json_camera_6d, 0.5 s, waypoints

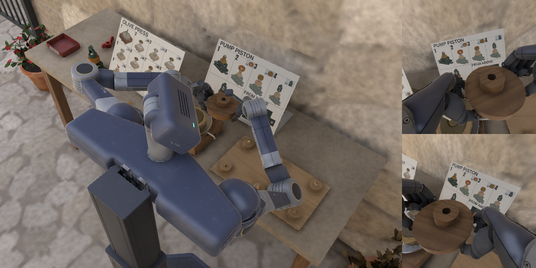R 142 -78 1527, -38 45 81, 44 -68 58, 27, tips 15 17 124, 15 76 125, 6 44 74, -10 40 66, -21 39 60. L 34 -118 1561, 38 73 57, -43 69 -58, 28, tips 15 -17 124, 15 -76 125, 6 -43 74, -10 -40 66, -22 -39 60. Base. Camera 1315, 0 -65 -76
{"right": {"position": [0.142, -0.078, 1.527], "rotation": [-0.817, -0.574, -0.061, 0.437, -0.684, 0.584], "gripper": 0.027, "thumb": [0.015, 0.017, 0.124], "index": [0.015, 0.076, 0.125], "middle": [0.006, 0.044, 0.074], "ring": [-0.010, 0.040, 0.066], "little": [-0.021, 0.039, 0.060]}, "left": {"position": [0.034, -0.118, 1.561], "rotation": [0.818, 0.028, -0.575, -0.433, 0.688, -0.582], "gripper": 0.028, "thumb": [0.015, -0.017, 0.124], "index": [0.015, -0.076, 0.125], "middle": [0.006, -0.043, 0.074], "ring": [-0.010, -0.040, 0.066], "little": [-0.022, -0.039, 0.060]}, "base": [0.000, 0.000, 0.000]}

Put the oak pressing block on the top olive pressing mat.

{"right": {"position": [0.036, -0.122, 1.570], "rotation": [-0.846, -0.522, -0.106, 0.363, -0.711, 0.602], "gripper": 0.025, "thumb": [0.016, 0.018, 0.125], "index": [0.016, 0.074, 0.126], "middle": [0.006, 0.043, 0.075], "ring": [-0.010, 0.040, 0.067], "little": [-0.021, 0.039, 0.060]}, "left": {"position": [-0.074, -0.153, 1.598], "rotation": [0.847, -0.023, -0.531, -0.359, 0.711, -0.605], "gripper": 0.024, "thumb": [0.018, -0.020, 0.124], "index": [0.016, -0.075, 0.125], "middle": [0.006, -0.043, 0.075], "ring": [-0.010, -0.040, 0.066], "little": [-0.021, -0.039, 0.059]}, "base": [0.000, 0.000, 0.000]}
